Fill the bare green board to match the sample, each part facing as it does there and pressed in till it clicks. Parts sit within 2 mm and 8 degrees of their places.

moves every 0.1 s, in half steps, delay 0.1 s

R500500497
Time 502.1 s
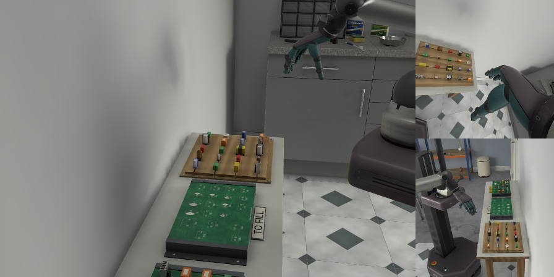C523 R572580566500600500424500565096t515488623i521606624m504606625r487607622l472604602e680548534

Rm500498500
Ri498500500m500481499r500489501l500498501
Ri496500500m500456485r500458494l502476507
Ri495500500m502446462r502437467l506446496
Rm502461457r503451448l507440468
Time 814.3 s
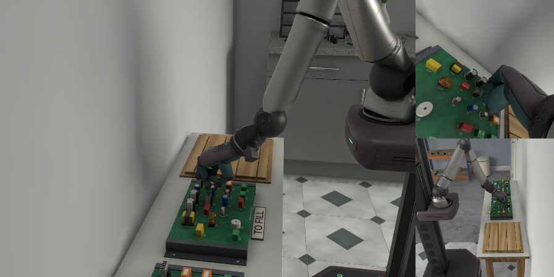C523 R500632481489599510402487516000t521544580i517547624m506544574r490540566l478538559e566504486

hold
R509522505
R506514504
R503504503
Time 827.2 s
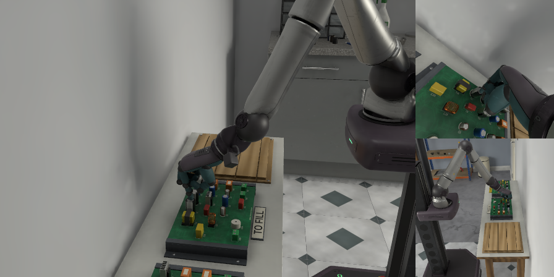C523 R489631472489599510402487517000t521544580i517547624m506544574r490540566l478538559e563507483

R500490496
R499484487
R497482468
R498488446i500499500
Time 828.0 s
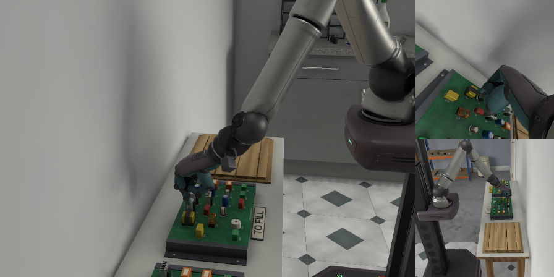C523 R488630463491599510402490516000t521544580i517548625m506544574r490540566l478538559e564508481

R504520494
R504520500e497514482
R508520503i500499500
R511526504
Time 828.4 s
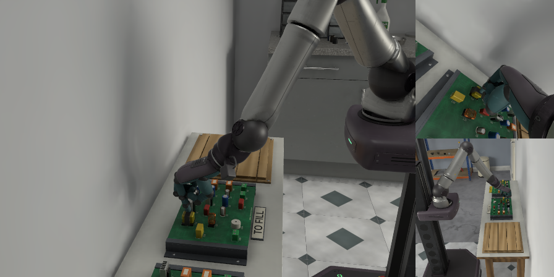C523 R488633461491599511402489517000t521544580i517548624m506544574r490540566l478538559e562510478

R511530506
R511532506i500501500
R511534506i500502501
Ri500501500
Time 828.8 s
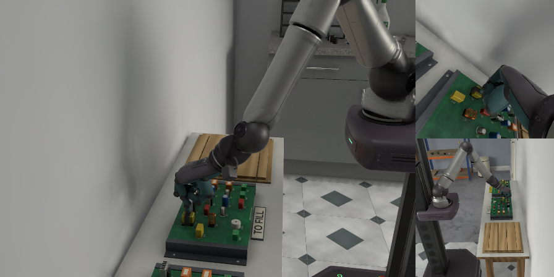C523 R488633461489599510402488517000t521544580i517547624m506544574r490540566l478538559e563511477

hold
hold
hold
R510522502
R507512501
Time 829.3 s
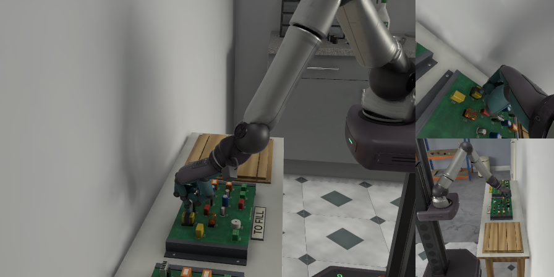C523 R488633461489599510402487517000t521544580i517546624m506544574r490540566l478538559e563511477

R504502500
R502494499
R504486500i500502501
R511480500
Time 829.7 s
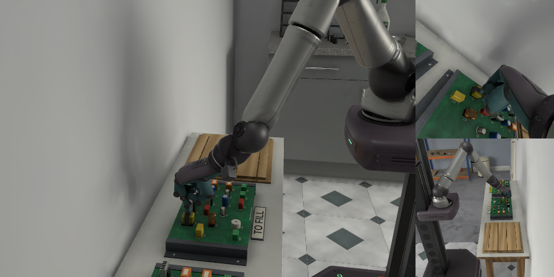C523 R488633461491599510402489517000t521544580i517547624m506544574r490540566l478538559e563511478

R530476498
R550480494i499500500
R566488491i500499500
R570496489
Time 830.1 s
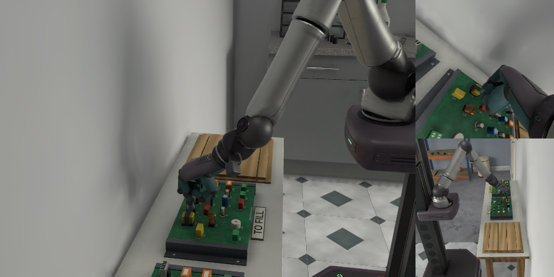C523 R492630460491599510402490516000t521544580i517549625m506544574r490540566l478538559e566508479

R556506493
R539512494
R521514498
R511516500
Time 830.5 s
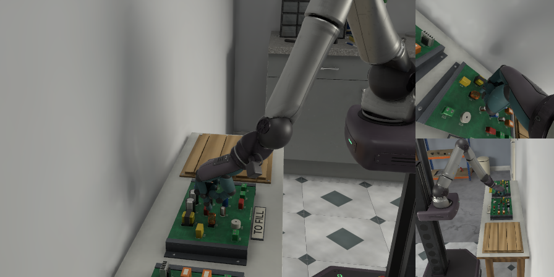C523 R501630459491599510402489516000t521544580i517548624m506544574r490540566l478538559e569505477

R508518503
R509520505
R509524505
R511530506
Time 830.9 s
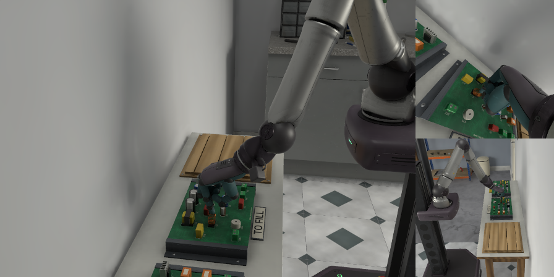C523 R502632459491599510402489516000t521544580i518547624m506544574r490540566l478538559e569506476

R509532507
R512532508
hold
Ri499501500
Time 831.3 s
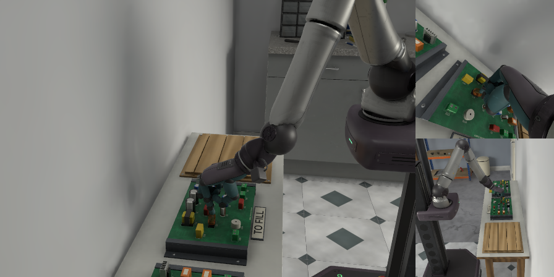C523 R502633459489599510402487517000t521544580i518547624m506544574r490540566l478538559e568507476

hold
hold
R507524506i499502501
R504514505
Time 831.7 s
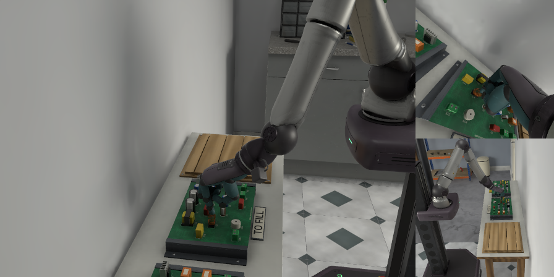C523 R502633458489599509402487517000t521544580i517548624m506544574r490540566l478538559e569507475

R502504504
R502496504i500499500
R505488502
R513482501i499500500
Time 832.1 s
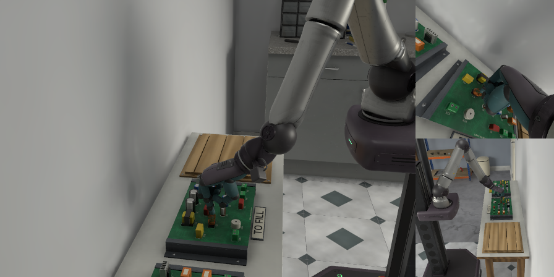C523 R502633458491599510402489516000t521544580i517548625m506544574r490540566l478538559e569507476

R535480496i500501500e525482498
R558486492
R570504491
R570518489i500499500
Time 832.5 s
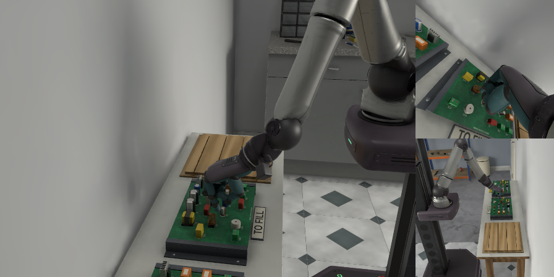C523 R505630458491599510402490516000t521544580i517548624m506544574r490540566l478538559e572504477

R551528493i500498500
R532530497i500499500
R513524501i500501500
R507520501
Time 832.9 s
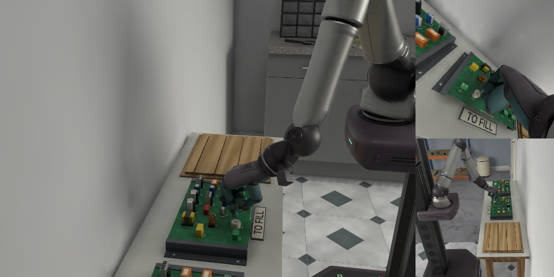C523 R515634456491599510402490516000t521544580i517547624m506544574r490540566l478538559e574504473

R505520502
R506520504
R509522505i500502501
R509528507i500501500
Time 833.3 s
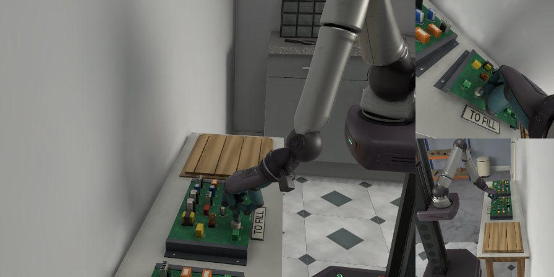C523 R516636456491599510402489516000t521544580i518545624m506544574r490540566l478538559e573506472

R511528506i499502501
R511532506i499503501
hold
hold
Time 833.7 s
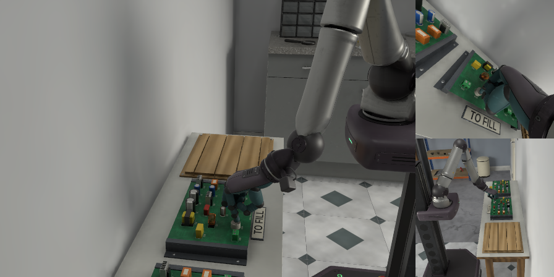C523 R516636456489599510402488517000t521544580i517546624m506544574r490540566l478538559e572507471

Ri499503501
Ri499504501
hold
hold
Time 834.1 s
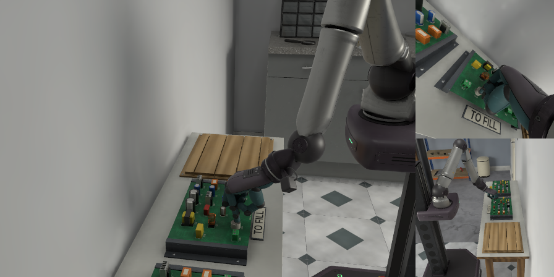C523 R516637456489599509402487517000t521544580i517546624m506544574r490540566l478538559e572507471

R507522506
R503512503
R501502502i499505502
R498492501
R498484496
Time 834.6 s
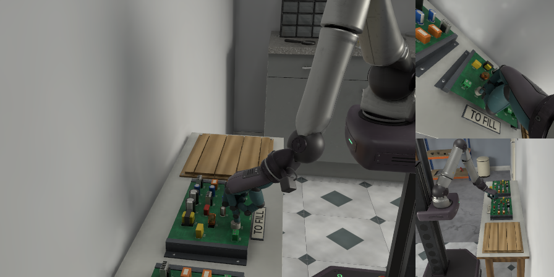C523 R516636456490599510402488517000t521544580i517547624m506544574r490540566l478538559e573506472

R499478487
R497478464i500499500
R497484443i500497499
R496496441
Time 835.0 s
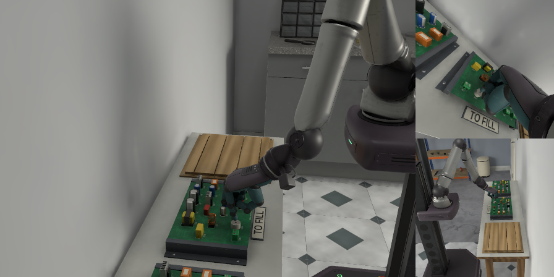C523 R516634454491599510402489516000t521544580i517551625m506544574r490540566l478538559e574505473

R498506455i500499500
R501512473
R503516488
R503518497
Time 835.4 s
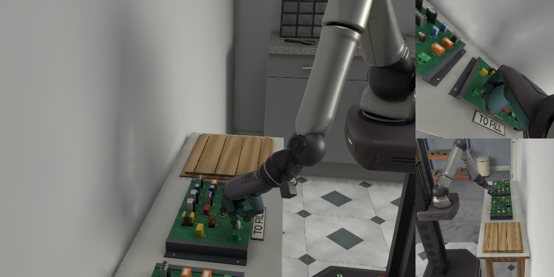C523 R515634446491599510402490516000t521544580i517548624m506544574r490540566l478538559e573507470

R505520502
R509522505
R511528504e498518481
R511530504
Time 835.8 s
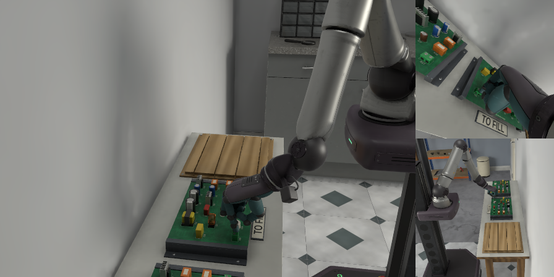C523 R515636445490599510402489517000t521544580i517547624m506544574r490540566l478538559e572508469

R511532504
hold
hold
hold
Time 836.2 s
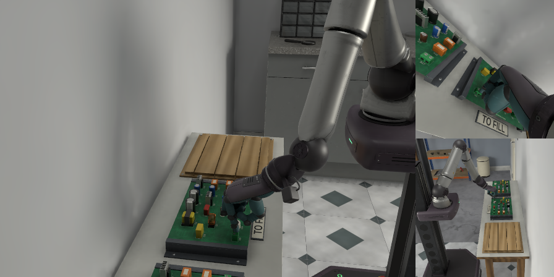C523 R515636445489599510402487517000t521544580i517547624m506544574r490540566l478538559e573509468

R506524504
R503514503i500502501
R503504501
R500494500
R496484502
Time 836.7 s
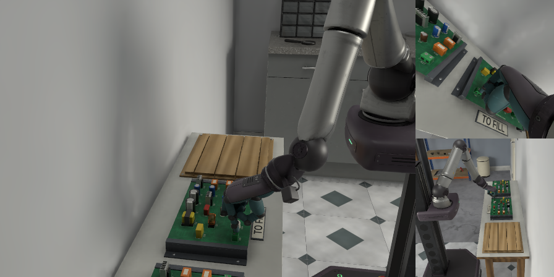C523 R515636445490599510402488517000t521544580i517548624m506544574r490540566l478538559e573509468

R488474503
R462468508i500501500
R436472513i499500500
R413482516i500501500
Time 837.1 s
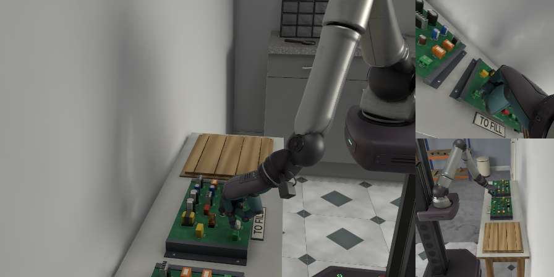C523 R514633445491599510402489516000t521544580i517548625m506544574r490540566l478538559e573507471

R406494519
R422504516i500501500
R446512512
R472514506
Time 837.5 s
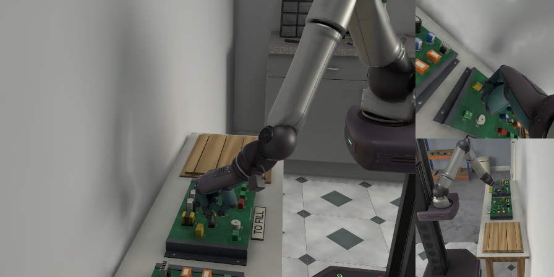C523 R501631448492599511402490516000t521544580i518546624m506544574r490540566l478538559e568509474

R489516505
R499518503i500502501e495514483
R504522505
R508522503
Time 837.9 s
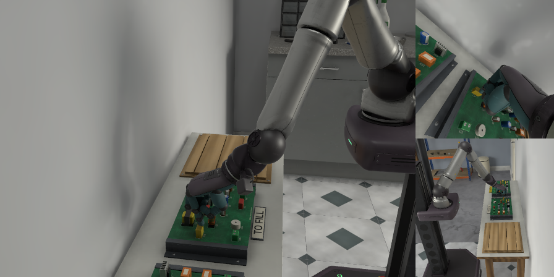C523 R495633449491599510402490516000t521544580i518546624m506544574r490540566l478538559e565511473

R511528504i499502501
R511530504i499503501
R511530506i499504501
R511532506i499505502
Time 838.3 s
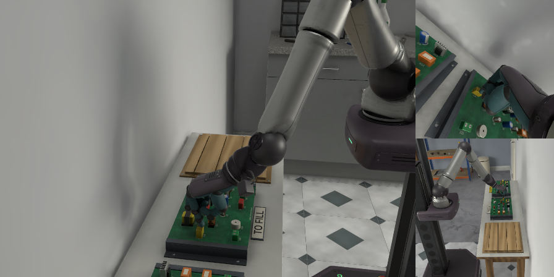C523 R495634449490599510402488517000t521544580i518545623m506544574r490540566l478538559e565512472

hold
Ri499505502
Ri499506502
Ri499505502
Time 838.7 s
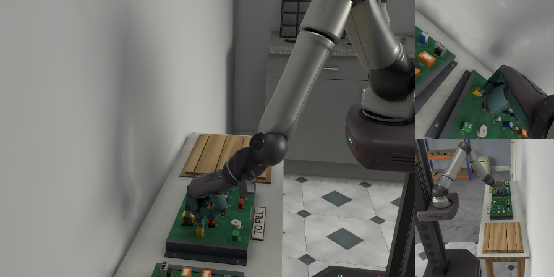C523 R495634449489599509402488517000t521544580i518545624m506544574r490540566l478538559e565512472

Ri499506502
R507526506i499507502
R504518505
R501508502
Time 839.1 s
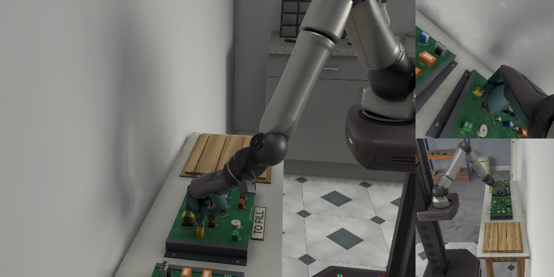C523 R496634449489599509402488517000t521544580i518546624m506544574r490540566l478538559e565512472

R498498501i498507502
R498486501
R498476501i498508502
R501454502i499504501
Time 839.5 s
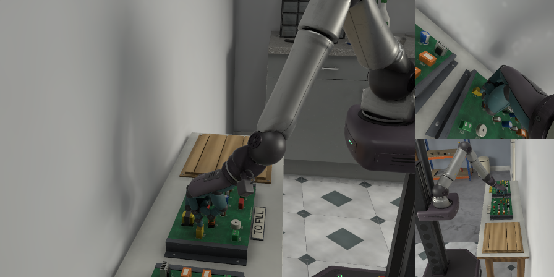C523 R495634449491599510402490516000t521544580i517550625m506544574r490540566l478538559e565512473

R503428503i500499500
R510404513i500498500
R522388530
R536396554497500499500
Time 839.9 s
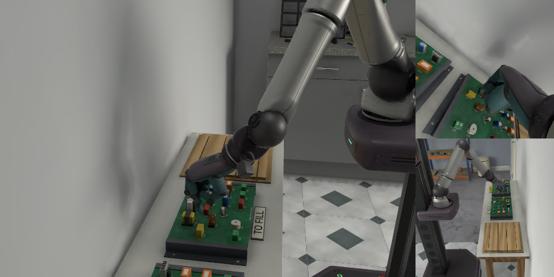C523 R495625449491599510402490516000t521544580i517549625m506544574r490540566l478538559e569506478

R556422583495500498500e575430572
R569454603494500496500e575438568
R577478617494500496500e575448561
R579490623494500496500
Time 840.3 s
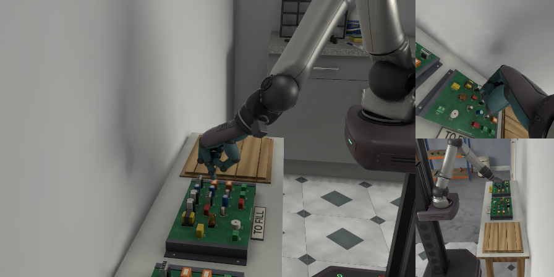C523 R504610462492599508402491516000t521544580i517547624m506544574r490540566l478538559e580494489

R583496625494500496500
R583500625494500496500
R583500625494500496500
R580502618494500496500
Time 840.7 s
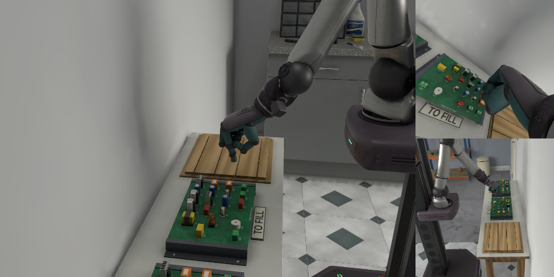C523 R517609482494600504402493517000t521544580i517547624m506544574r490540566l478538559e591487499

R573500608494500496500
R562502588496500495500
R547502567
R529502542
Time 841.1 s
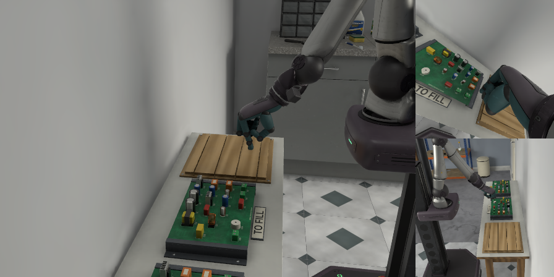C523 R528609498495600501402495517000t521544580i517547624m506544574r490540566l478538559e601484507

R516502521499500498500
R507500510
hold
hold
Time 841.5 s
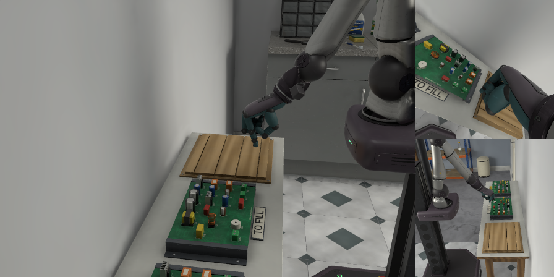C523 R530610502497600501401496517000t521544580i517547624m506544574r490540566l478538559e604483509

hold
hold
hold
hold
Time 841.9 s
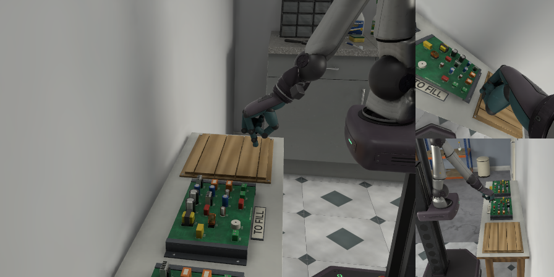C523 R530610502497600501401497517000t521544580i517547624m506544574r490540566l478538559e604483509

hold
hold
hold
hold
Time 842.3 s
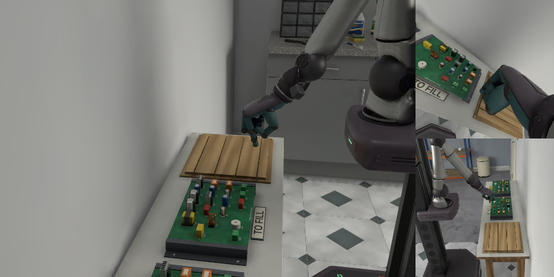C523 R530610502497600501401497517000t521544580i517547624m506544574r490540566l478538559e604483509

done
